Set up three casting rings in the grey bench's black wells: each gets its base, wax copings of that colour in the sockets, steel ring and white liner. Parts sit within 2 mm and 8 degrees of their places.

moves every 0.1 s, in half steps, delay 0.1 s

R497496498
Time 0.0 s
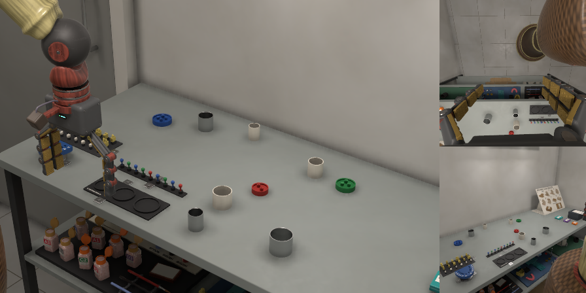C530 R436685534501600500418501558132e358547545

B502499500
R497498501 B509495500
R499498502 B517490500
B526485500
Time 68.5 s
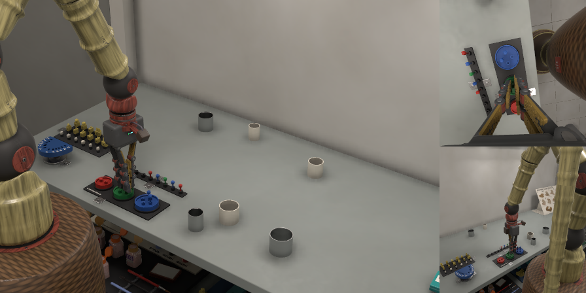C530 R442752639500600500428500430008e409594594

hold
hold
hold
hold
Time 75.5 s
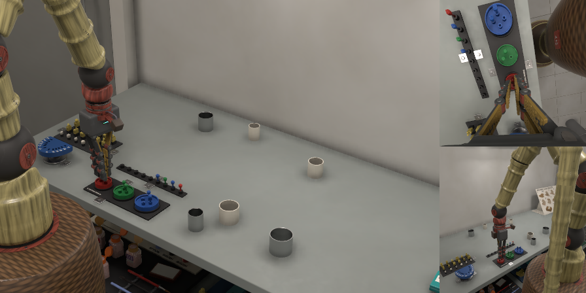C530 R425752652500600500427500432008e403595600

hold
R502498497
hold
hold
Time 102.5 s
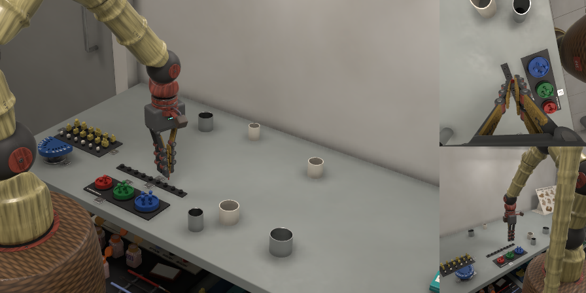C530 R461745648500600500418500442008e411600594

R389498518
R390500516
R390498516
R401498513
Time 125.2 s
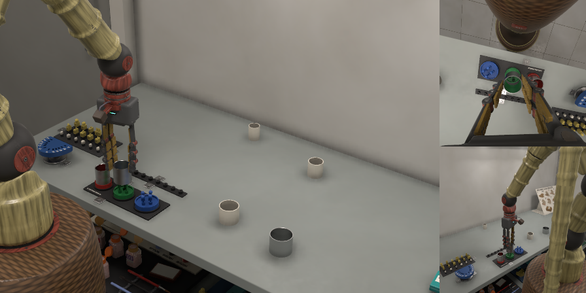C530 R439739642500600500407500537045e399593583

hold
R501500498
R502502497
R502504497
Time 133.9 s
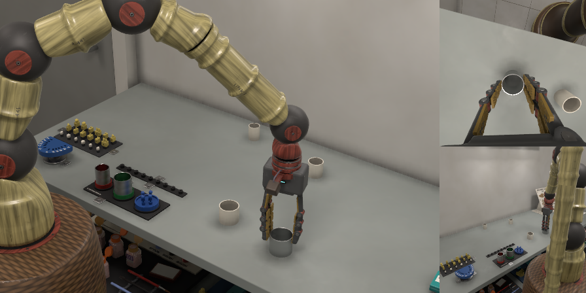C530 R536751586500600500407500537053e457614576

hold
R498496499500500500504
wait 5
R497484501
R495470501
R487448506
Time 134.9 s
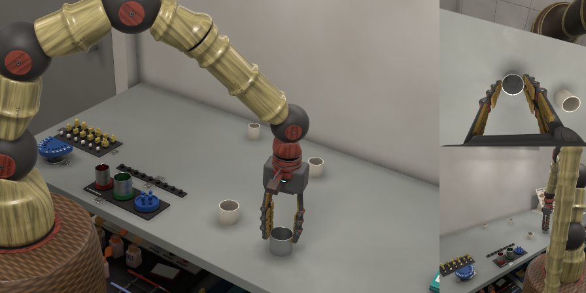C530 R536749586500600500407500537053e456612576

R472434511
R448430525
R423442540
R406462549
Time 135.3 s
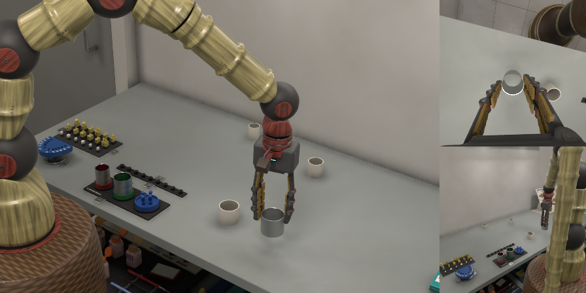C530 R529738590500600500407500537053e448606577

R400478550
R400490550
R400496550
R399498552
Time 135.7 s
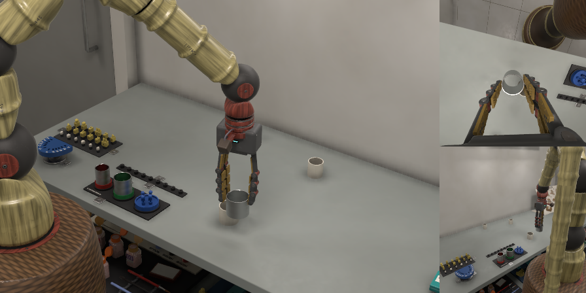C530 R506734602500600500407501537053e429597580

R397498553
R397496553
R398496551
R399496552
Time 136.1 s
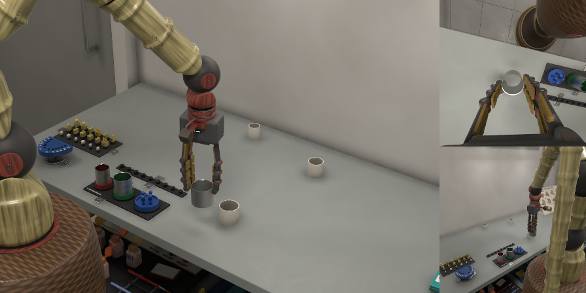C530 R488734612501600500407501537053e419594581

R399498552
R400498550
R401500548
R412504543502500501500
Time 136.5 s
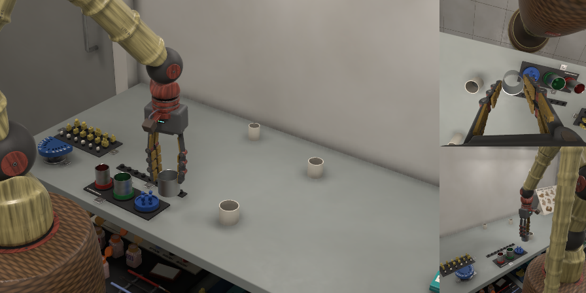C530 R467734623501600499407501537053e407592580

R427510536
R456518523
R482524510501500503500
R497516501
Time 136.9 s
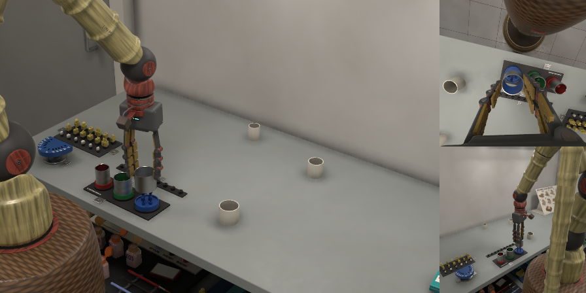C530 R454737630501600500407501537053e402591580

R501504498
hold
hold
hold
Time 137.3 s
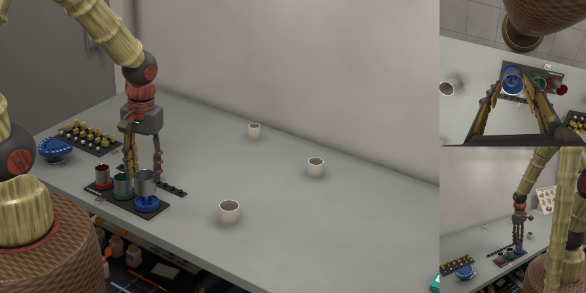C530 R454739630500600500407500537053e404592581

hold
R502498497
R502498497
hold
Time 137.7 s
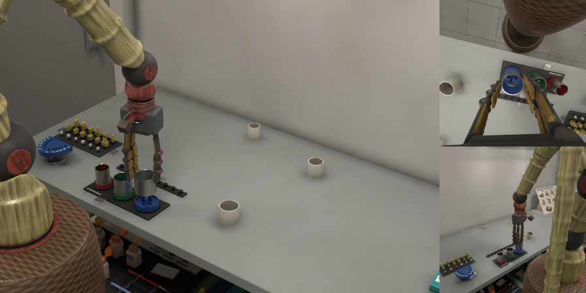C530 R454739630500600500407500537053e404592582

hold
R501498498
R502502497
R502506497
R501508498
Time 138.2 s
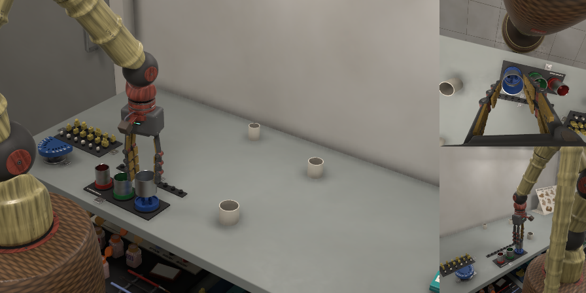C530 R455740630500600500407500537053e405592582

R499508497
R499508497
R499508497
R499508497
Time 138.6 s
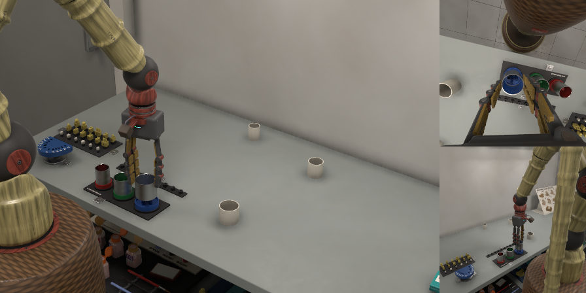C530 R455742630500600500407500537053e406593584

R499508497
R499508497
R499508497
R499508497
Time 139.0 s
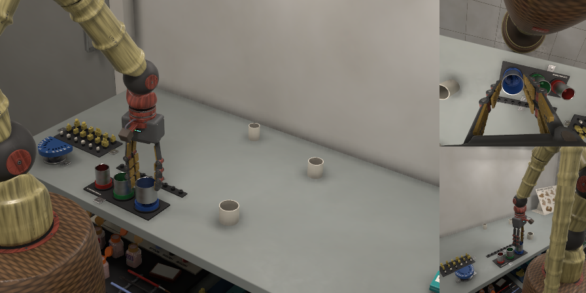C530 R455745629500600500407500537053e407594585

hold
R501502498
R501502498
R499504497
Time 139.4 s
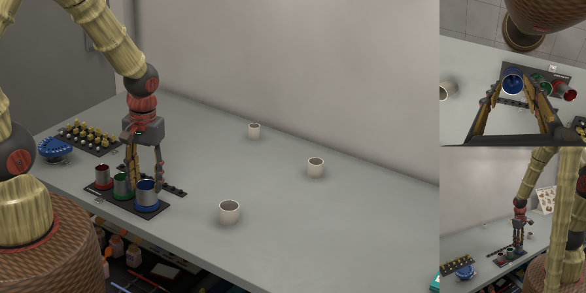C530 R455746629500600500407500537053e408594585

R498504499
R499504497
hold
R499498497
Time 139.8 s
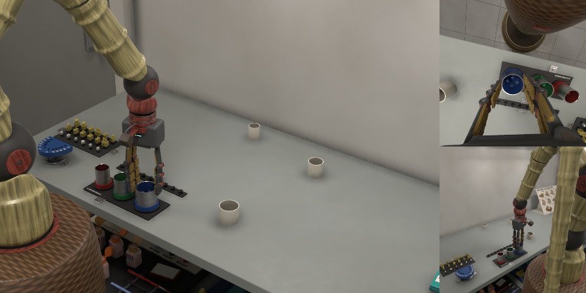C530 R455747629500600500407500537053e409595586

hold
hold
hold
hold
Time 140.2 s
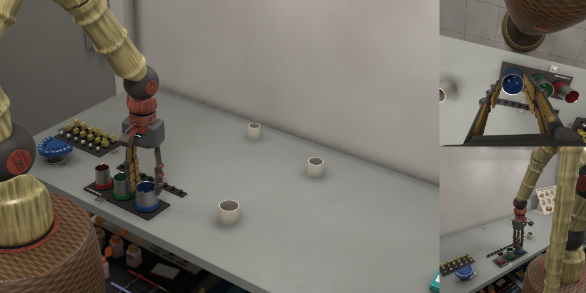C530 R455747629500600500407500537053e409595586

hold
hold
hold
hold
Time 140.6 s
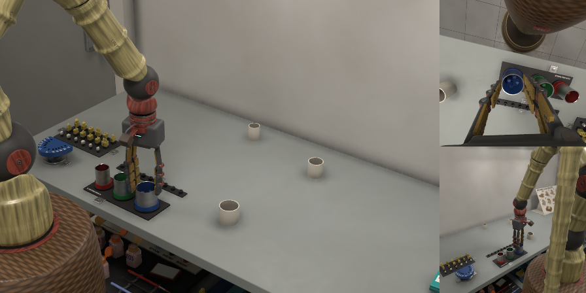C530 R455747629500600500407500537053e409595586

hold
hold
hold
hold
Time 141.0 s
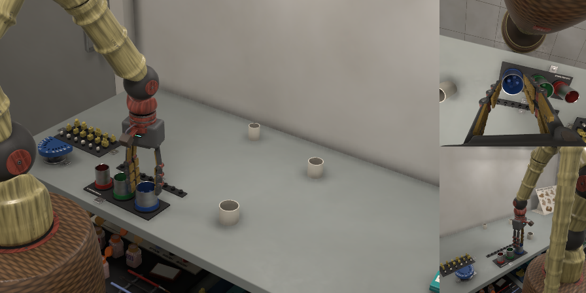C530 R455747629500600500407500537053e409595586

hold
R499498497500500500510
R499498497500500500509
hold
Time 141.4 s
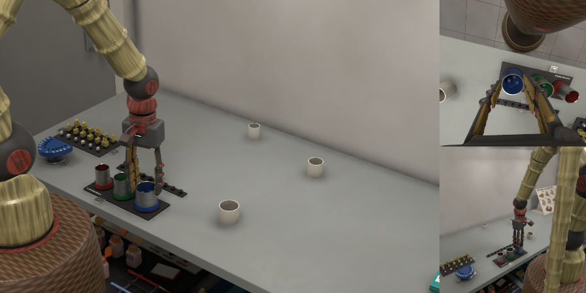C530 R455747629500600500407500537053e409595586

hold
hold
hold
hold
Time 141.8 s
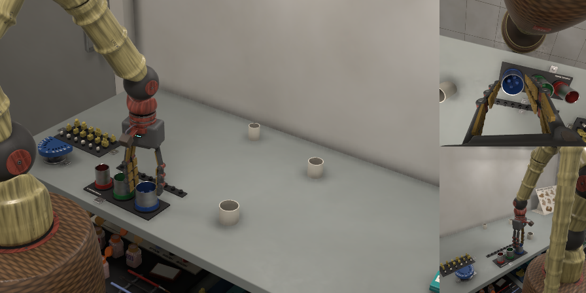C530 R455748629500600500407500537062e409595586

hold
hold
hold
hold
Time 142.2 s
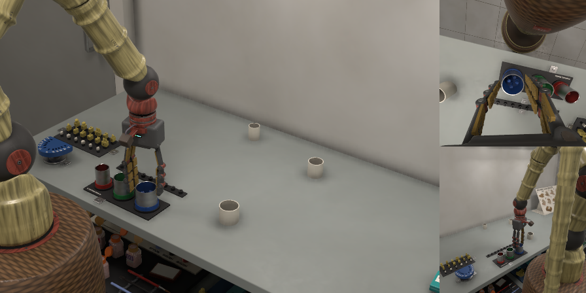C530 R455748629500600500407500537062e409595586

hold
hold
hold
hold
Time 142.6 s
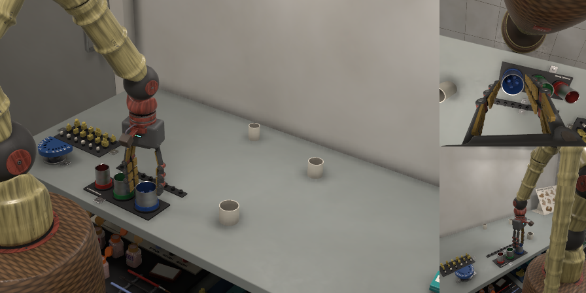C530 R455748629500600500407500537062e409595586

hold
R498480499
R503462502500500500489
R518458520501500498500
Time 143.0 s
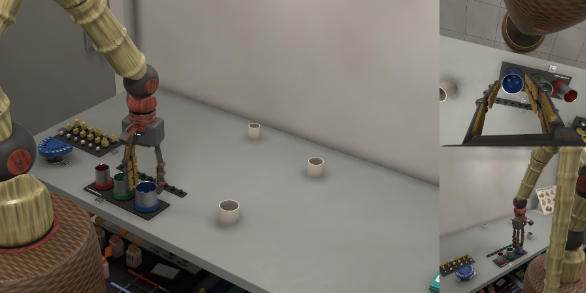C530 R455744630500600500407500537062e407594584

R537468543503500499500
R555482568503500499500
R567492584504500500500
R571498589505500499500
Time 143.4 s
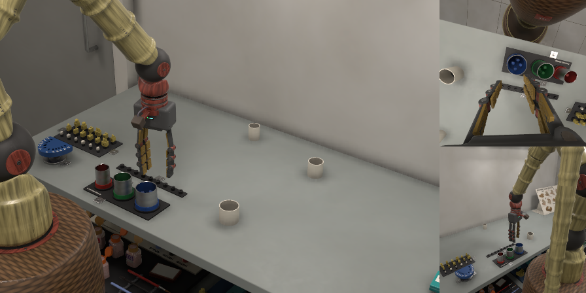C530 R465740643500600501407500537051e413595591

R572496587507500497500
R570496586
R570496586505500496500
R572498587507500497500
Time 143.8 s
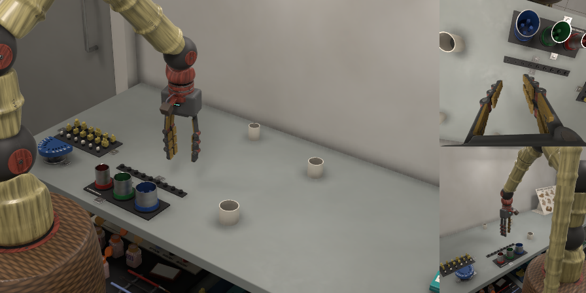C530 R480740662501600504407500537051e424601603

R572498587507500497500
R572496587507500497500
R571496589507500497500
R571496589507500497500
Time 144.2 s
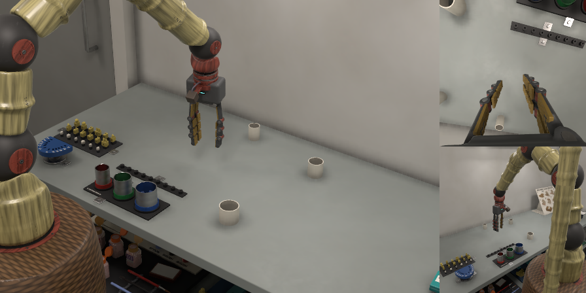C530 R496740680502600507407499537051e435609614

R571496589
R570496586505500496500
R570498586507500497500
R570496586507500497500
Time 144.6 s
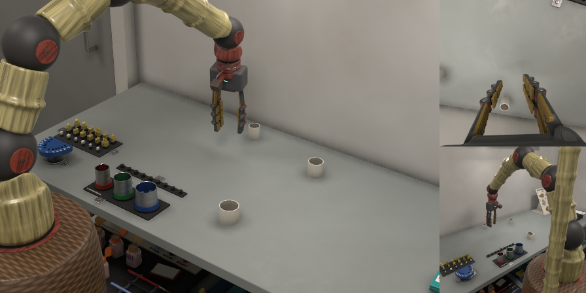C530 R511740699503599509407500537051e445620626

R570498586507500497500
R563506577507500497500
R549516562505500496500
R530522536505500496500
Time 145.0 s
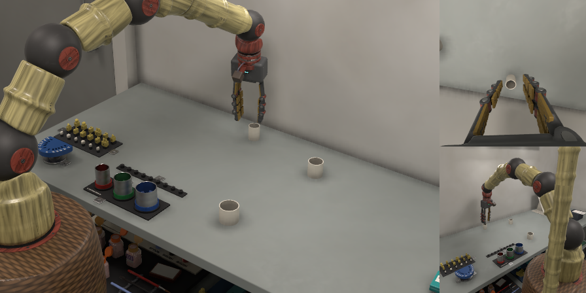C530 R524742716504599512407500537051e453634635

R511522513
R501512498
hold
hold
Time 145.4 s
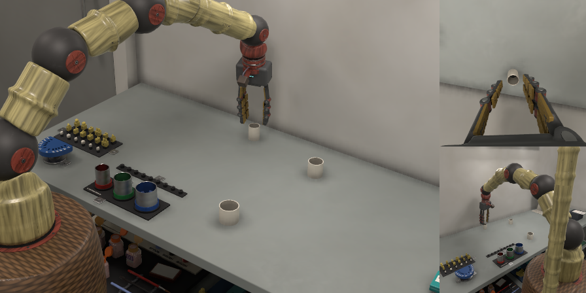C530 R526746718505599513407500537051e455637637

hold
R498504499
R497508498
R497514498
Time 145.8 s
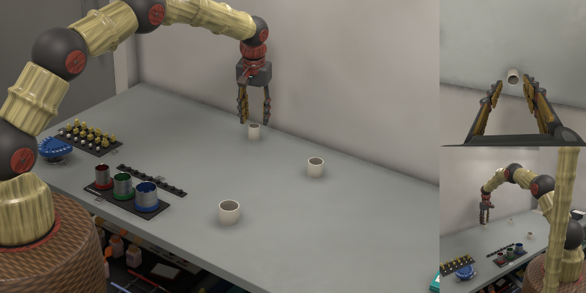C530 R526747718506599514407500537051e455638637

R497514498
R498512496
R499508497
R499502497
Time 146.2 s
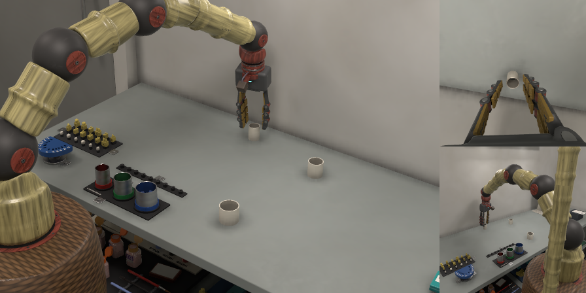C530 R525750718506599514407500537051e455639637

hold
R498496499500500500475
hold
hold
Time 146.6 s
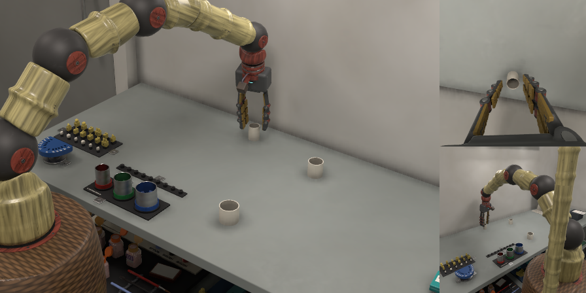C530 R525750718506599514407500537051e455639637

hold
R498496496
hold
hold
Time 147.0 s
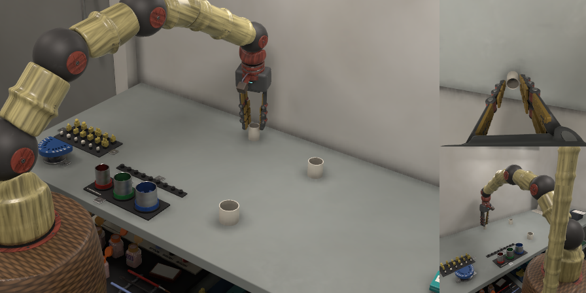C530 R525750718506599513407500537032e455639637

hold
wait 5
R498496496
hold
hold
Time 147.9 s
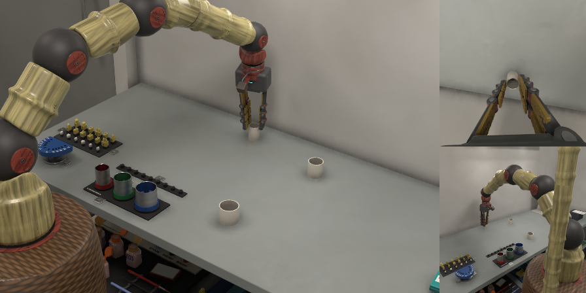C530 R525750718506599513407500537031e455639637

hold
R498484499
R497468498
R490444494
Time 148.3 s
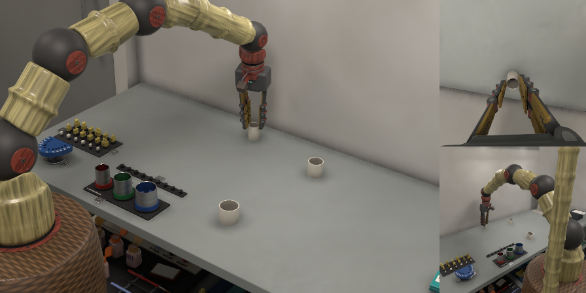C530 R525748718506599514407500537031e454637637

R477430484
R450428466
R427438450
R411454442
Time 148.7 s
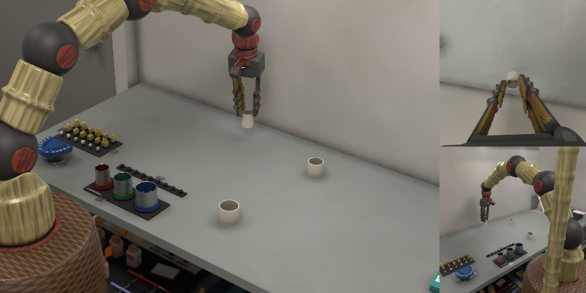C530 R516734711506599514407501537031e446623630

R406470439
R402486437
R403494436
R403498436
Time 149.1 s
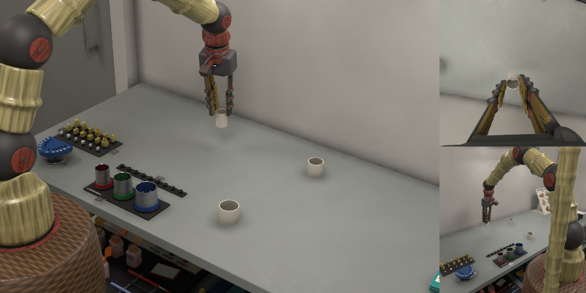C530 R499731700506599514407501537031e436612622

R403498436
R404498434
R403496436
R403496436
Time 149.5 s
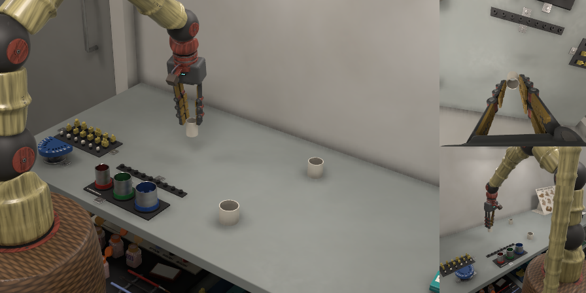C530 R476731686506599514407501537031e420600608

R404498434
R404498434
R404498434
R405496437
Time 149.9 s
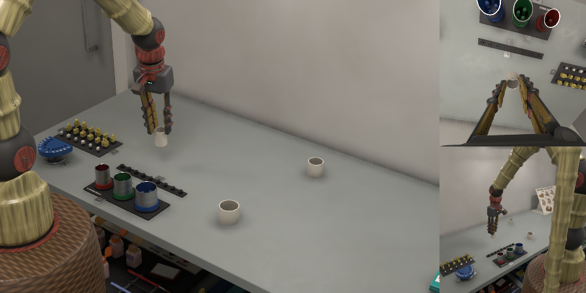C530 R456731672506599514407501537031e408594596

R405498437
R404498434e452488436
R406498435e455490434
R415496440e463492441
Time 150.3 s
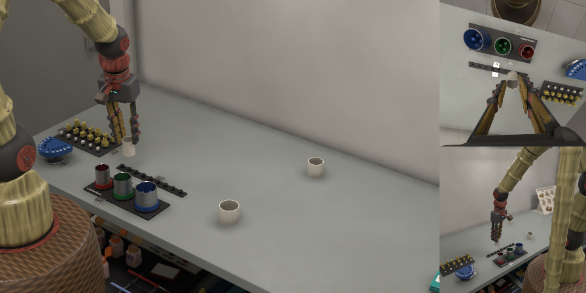C530 R438731661507599514407501537031e399591585

R429498451e473494451
R452508467e488500474
R474514482e499502495
Re502502504
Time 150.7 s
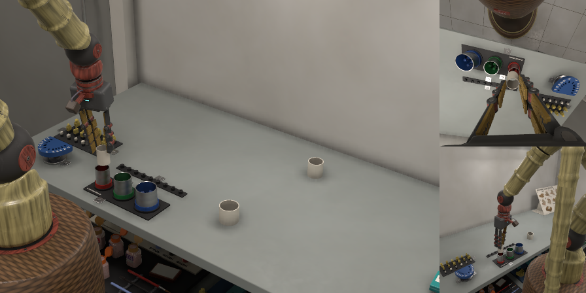C530 R424733652506599514407500537031e392590574

R499500497
hold
hold
R499496497
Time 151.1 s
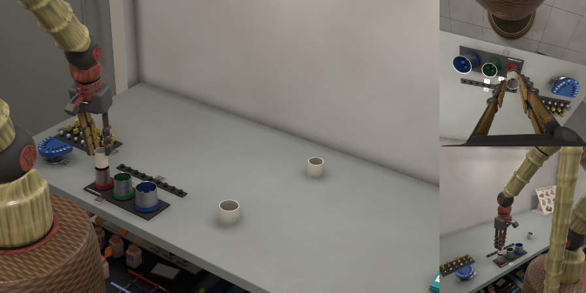C530 R424733652505599514407500537031e392590574

hold
R500500500
R500502500
R498504499
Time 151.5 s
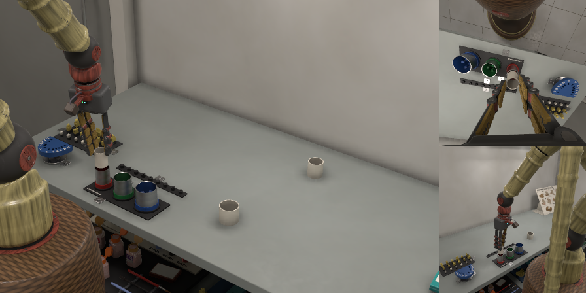C530 R424733652505599514407500537031e393590575

R499506497
R500508496
R502508497
R501508498
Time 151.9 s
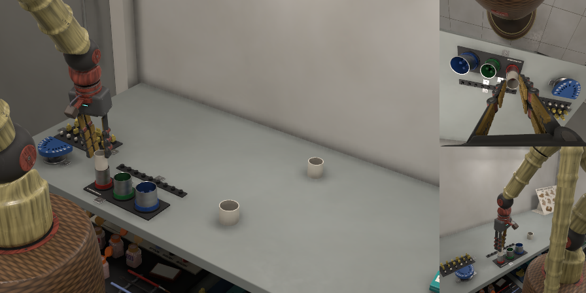C530 R424735652505599514407500537031e393591576

R501508498
R499508497
R499508497
R499508497
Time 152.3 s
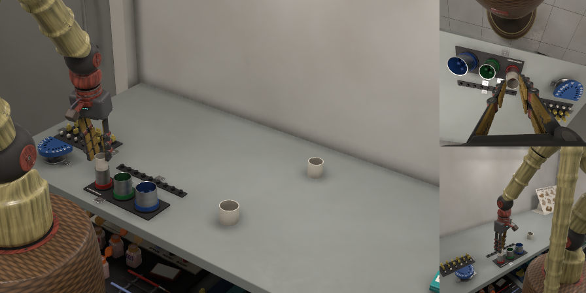C530 R424738652505599513407500537031e394592578

R502508497
R502510497
R501510498
R499508497
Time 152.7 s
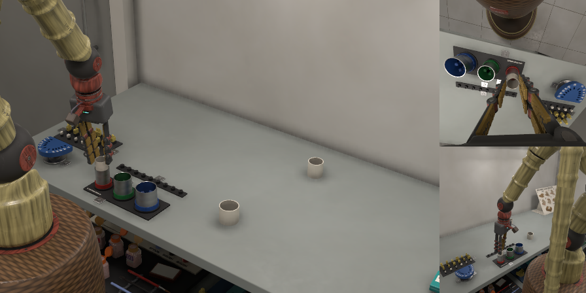C530 R424740652505599514407500537031e395592580

R499496497
hold
hold
hold
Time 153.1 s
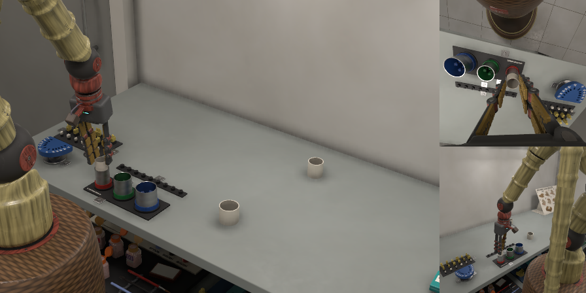C530 R424740652505599514407500537031e395592580

hold
hold
hold
R502496497
hold
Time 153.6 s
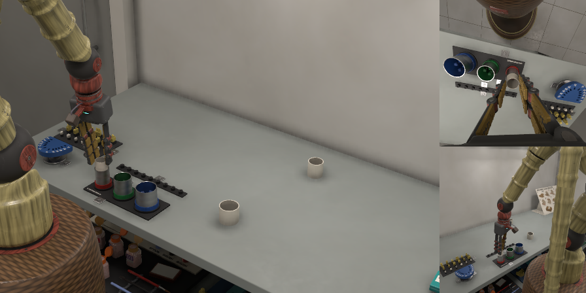C530 R424740652505599514407500537031e395592580

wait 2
R500498496
R500500496
R500502496
R501504498
